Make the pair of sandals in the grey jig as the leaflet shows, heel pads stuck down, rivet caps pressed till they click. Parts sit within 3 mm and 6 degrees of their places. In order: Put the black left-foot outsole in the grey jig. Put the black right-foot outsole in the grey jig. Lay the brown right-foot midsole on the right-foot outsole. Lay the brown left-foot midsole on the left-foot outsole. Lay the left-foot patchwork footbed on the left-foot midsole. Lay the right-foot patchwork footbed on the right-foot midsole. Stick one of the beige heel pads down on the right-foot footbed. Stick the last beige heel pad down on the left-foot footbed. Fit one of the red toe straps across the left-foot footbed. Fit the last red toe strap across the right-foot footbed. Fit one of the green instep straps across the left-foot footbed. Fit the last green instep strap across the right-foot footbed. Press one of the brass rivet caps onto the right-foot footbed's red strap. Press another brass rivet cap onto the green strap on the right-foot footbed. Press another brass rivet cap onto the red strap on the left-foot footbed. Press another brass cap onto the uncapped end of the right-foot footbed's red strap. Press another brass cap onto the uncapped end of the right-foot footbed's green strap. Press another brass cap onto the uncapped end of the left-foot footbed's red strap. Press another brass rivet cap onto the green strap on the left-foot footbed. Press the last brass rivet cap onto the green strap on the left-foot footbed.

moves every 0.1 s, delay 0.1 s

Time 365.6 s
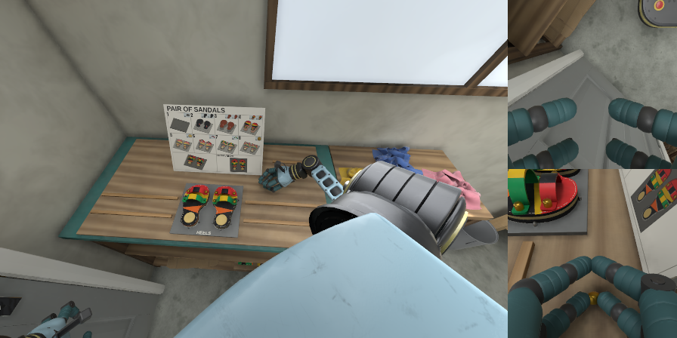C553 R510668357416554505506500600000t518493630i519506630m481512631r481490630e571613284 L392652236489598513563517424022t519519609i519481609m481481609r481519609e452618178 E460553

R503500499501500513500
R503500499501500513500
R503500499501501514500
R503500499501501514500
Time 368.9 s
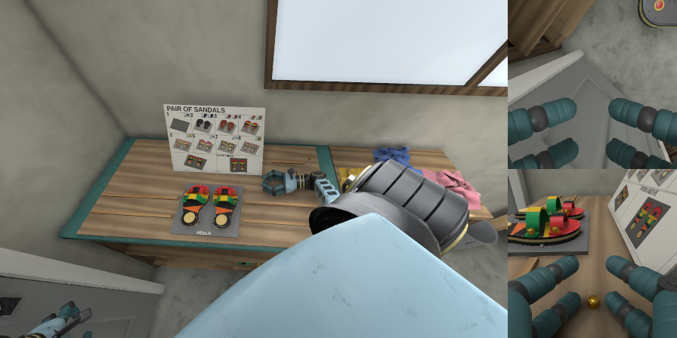C553 R512670357402517506506500600022t518481631i519519631m481519631r481481631e561615292 L392652236489598513563517424022t519519609i519481609m481481609r481519609e452618178 E460553

R501488499
R501484499500500496500
R501485499500500491500
R501488499499500486500
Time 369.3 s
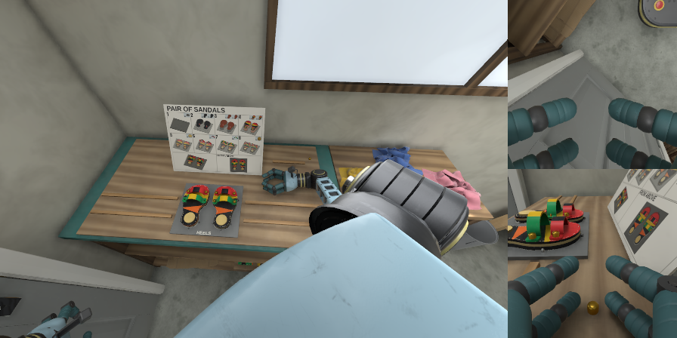C553 R512667357402520506506500600022t518481631i519519631m481519631r481481631e563615290 L392652236489598513563517424022t519519609i519481609m481481609r481519609e452618178 E460553

R501491499499500483500
R501493499499500481500
R501494499499500480500
R500494499499500480500
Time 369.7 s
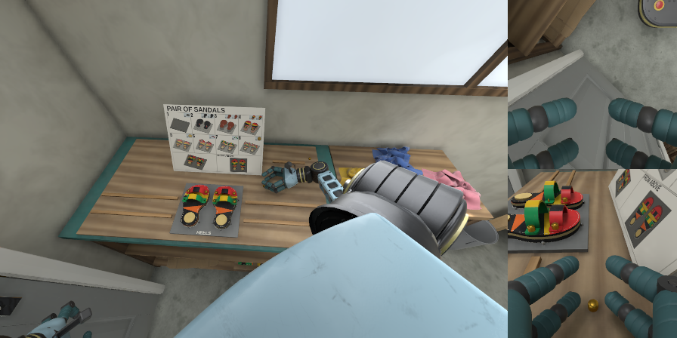C553 R512665357408538505506500600022t518481631i519519631m481519631r481481631e569614284 L392652236489598513563517424022t519519609i519481609m481481609r481519609e452618178 E460553

R500495499499500480500
R500495499499500480500
R501496499499500480500
R501496499499500480500
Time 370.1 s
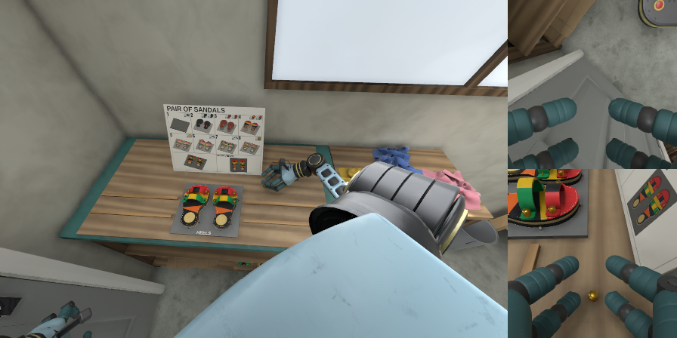C553 R513664357420560505506500600022t518481631i519519631m481519631r481481631e576611283 L392652236489598513563517424022t519519609i519481609m481481609r481519609e452618178 E460553

R501496499499500479500
R501496500499500479500
R500497499499500479500
R500497499499500480500
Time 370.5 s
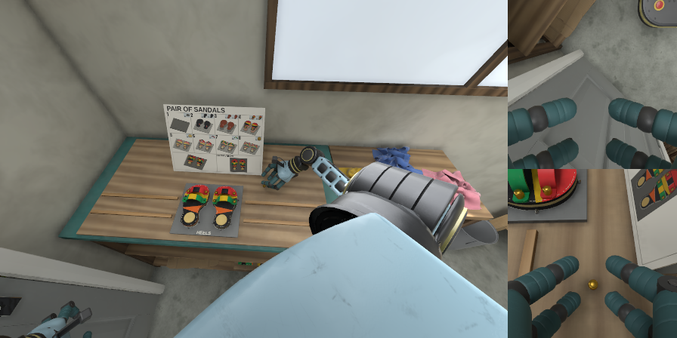C553 R513663357436577504506500600022t518481631i519519631m481519631r481481631e580607286 L392652236489598513563517424022t519519609i519481609m481481609r481519609e452618178 E460553

R500498499499500480500
R501498499499500480500
R501498499499500479500
R501498499499500479500
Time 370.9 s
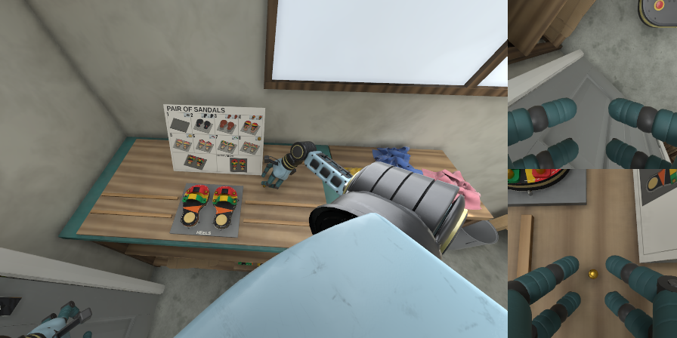C553 R514663356455589503506500600022t518481631i519519631m481519631r481481631e581605291 L392652236489598513563517424022t519519609i519481609m481481609r481519609e452618178 E460553

R501498500499500479500
R501498499499500479500
R502498499499500479500
R502499499499500480500
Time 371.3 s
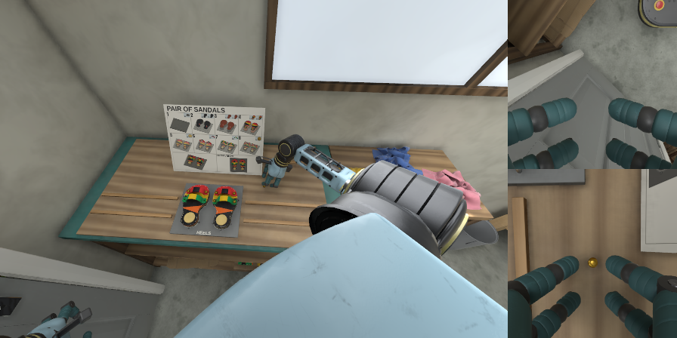C553 R514663356477597502506500600022t518481631i519519631m481519631r481481631e578604298 L392652236489598513563517424022t519519609i519481609m481481609r481519609e452618178 E460553

R502499499499500482500
R502499499499500485500
R502499499499500487500
R501499499499500490500
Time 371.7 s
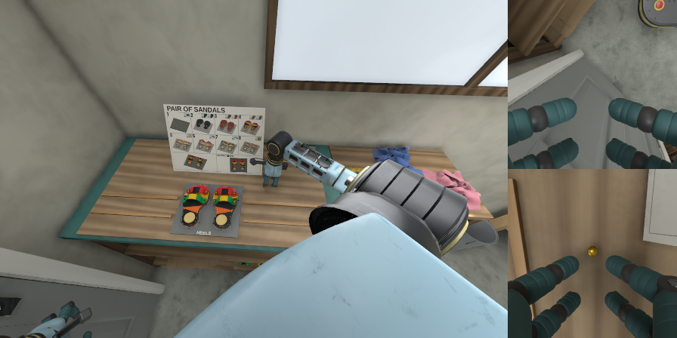C553 R516663356494600501506500600022t518481631i519519631m481519631r481481631e574603304 L392652236489598513563517424022t519519609i519481609m481481609r481519609e452618178 E460553

hold
hold
hold
hold
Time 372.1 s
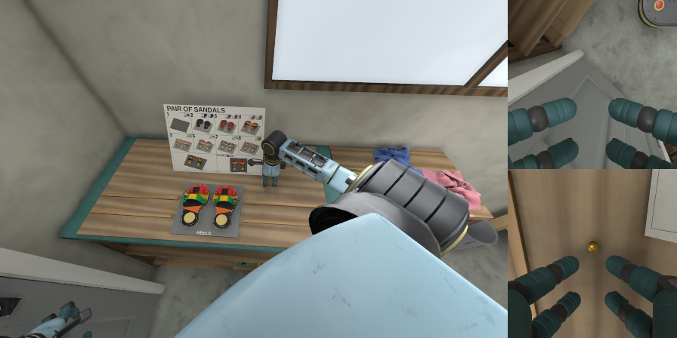C553 R516663356500600500506500600022t518481631i519519631m481519631r481481631e573603305 L392652236489598513563517424022t519519609i519481609m481481609r481519609e452618178 E460553

R500493499
R500485499
R501475499
R501469499e507491507
